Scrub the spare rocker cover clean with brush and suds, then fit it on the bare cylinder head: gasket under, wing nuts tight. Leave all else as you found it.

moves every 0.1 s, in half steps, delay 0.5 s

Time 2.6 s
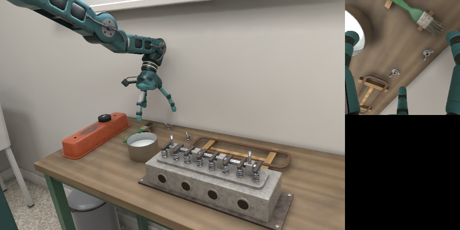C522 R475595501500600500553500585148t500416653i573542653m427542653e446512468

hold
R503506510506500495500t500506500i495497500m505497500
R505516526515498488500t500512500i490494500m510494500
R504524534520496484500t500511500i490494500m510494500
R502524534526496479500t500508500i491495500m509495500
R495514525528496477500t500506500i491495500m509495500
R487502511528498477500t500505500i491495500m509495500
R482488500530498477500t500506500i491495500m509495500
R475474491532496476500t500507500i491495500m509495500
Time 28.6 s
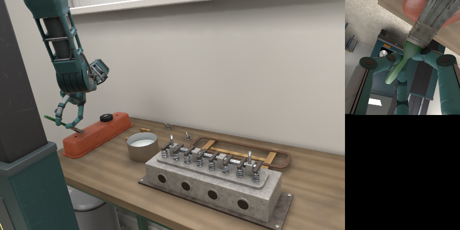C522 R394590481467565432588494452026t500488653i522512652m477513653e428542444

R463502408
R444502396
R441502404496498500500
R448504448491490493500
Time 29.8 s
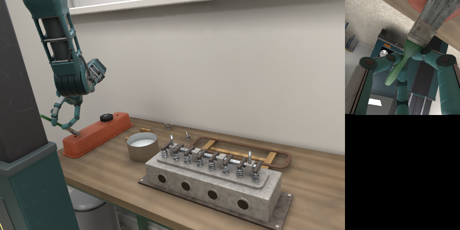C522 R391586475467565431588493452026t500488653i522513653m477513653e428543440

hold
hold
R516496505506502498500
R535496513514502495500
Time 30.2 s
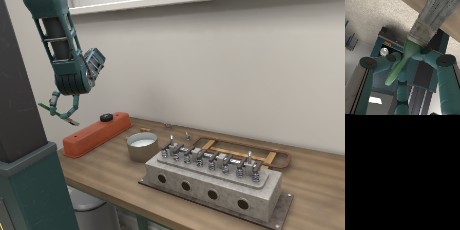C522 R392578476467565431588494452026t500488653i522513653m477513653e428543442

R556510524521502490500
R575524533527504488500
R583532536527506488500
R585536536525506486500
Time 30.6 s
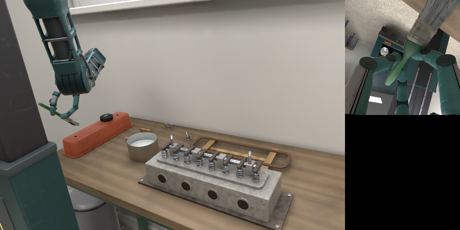C522 R392579476467565431588494452026t500488653i522513653m477513653e428543442

R585538536525504486500
R585538534527504486500
R585538534527504486500
R585538532525504484500
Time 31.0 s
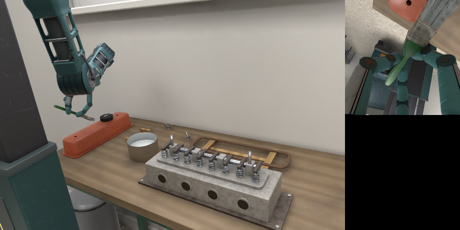C522 R405582483470578444586496448026t500488653i522513653m477513653e430543440

R583540532525504484500
R583544532525504486500
R580548530527504484500
R574550529527504482500
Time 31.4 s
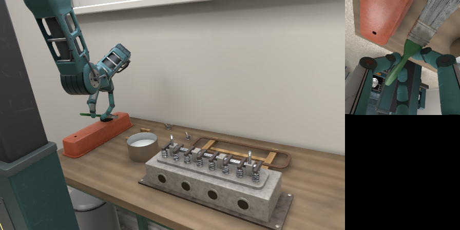C522 R424591491476589462583499444026t500488653i522513653m477513653e434543440

R553554518521502486500
R531556510513500491500
R512552505
R504542504
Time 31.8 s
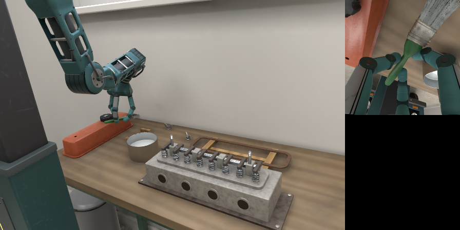C522 R443600498485597480581501442026t500488653i522513653m477513653e437543440

R500528502
R498518500
R498510498
hold
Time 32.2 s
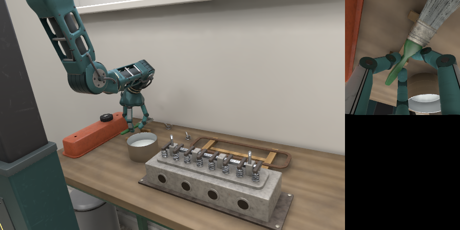C522 R454613502493600493580502441026t500488653i522513653m477513653e439543440

hold
R498504498t500504499i499499500m502499500
Rt500501500i499500500m500500501
R500504498t500500499i501501500m499501500
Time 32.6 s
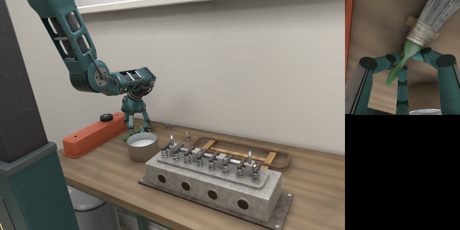C522 R454618503493600494580501441026t500488653i522513653m477513653e440542441

R500502498t500500499i502501500m497502500
R498488498t500500499i503502500m496502500
R498472498t500499499i504502500m495503500
R500464500t500493498i506503500m494503500
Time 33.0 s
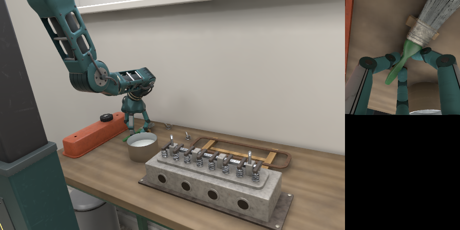C522 R454618503494600494580501441026t500486654i522513652m478513653e440542441

R500466500t500489498
R500480500t500492500i501501500m499500500
Rt500497500i498499500m502499500
Rt500501501i496498500m504498500
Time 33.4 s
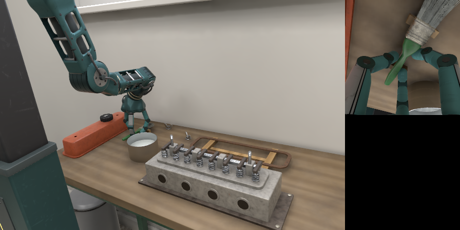C522 R454617503493600494580501441031t500484654i524514652m476514653e440543441

Ri496498500m504497500
Ri496498500m505497500
R502496500502502500500t500495500i501501500m499500500
R508480497500506500500t500489500i507504500m493504500
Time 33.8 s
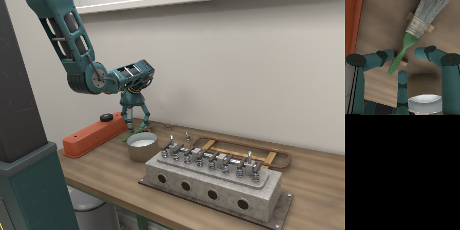C522 R454611502493600494580501441043t500474652i527516652m472516652e439543439

R516464495500510500500t500485500i512507500m488507500
R531458486498518500500t500483500i515509500m485509500
R548462476498528500500t500483500i516509500m484509500
R560470472498534500500t500483500i516509500m484509500
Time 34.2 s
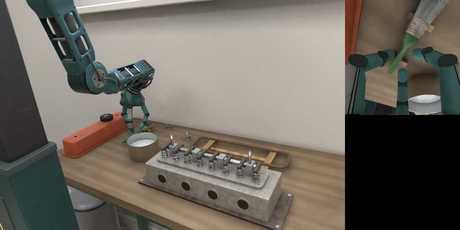C522 R454611503493600494580502441036t500475653i523513652m477513652e439543440

R568480467498536500500t500483500i516509500m484509500
R573486463498538498500t500483500i516509500m484509500
R579490460498538496500t500483500i516509500m484509500
R583492456498538496500t500483499i515509499m485509499
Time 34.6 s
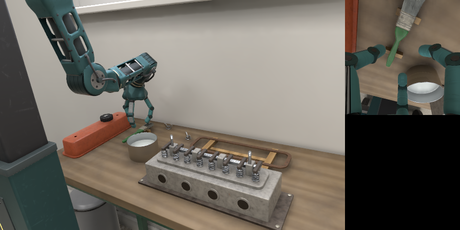C522 R461603500492600494571501430075t500453653i539523653m461523653e439543437

R587494452498538496500t500487500i514508499m487508499
R589496449500536496500t500492500
R587498450500536496500t500494500
R585498450498538496500
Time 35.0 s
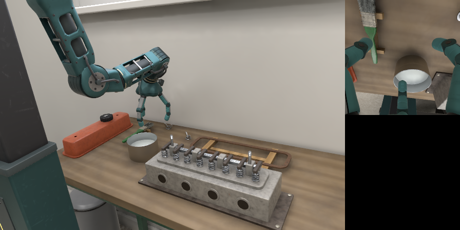C522 R477599492491600496548500412121t500431653i559534653m440534653e442543434

R585498450498538494500t500499499
R584500448498536494500t500501500
R584502446498536496500
R584502444498538496500
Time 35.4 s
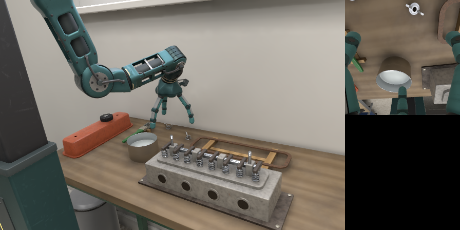C522 R496598481492600498521500402148t500416653i573542652m427542652e447543432

R584502444498538494500
R580504446500536494500
R576506448500536494500
R571508451500538494500
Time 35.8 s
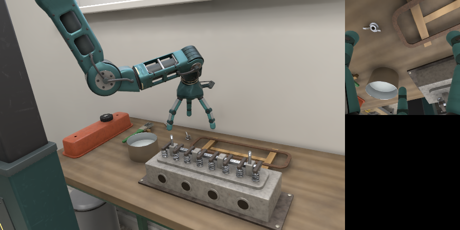C522 R513598471494600498496498400148t500416653i573542652m427542652e452542431

R565512453502536496500
R546522467502526496500
R529526480502516496500
R513520489500508498500
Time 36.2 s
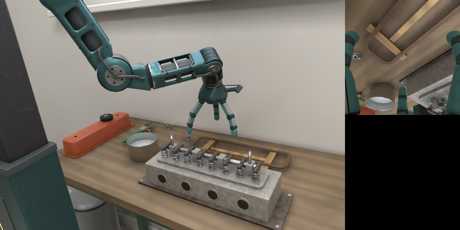C522 R533599457497600499464498407148t500416653i573542652m427542652e463538429

R506508498
R500502500500500498500
hold
hold
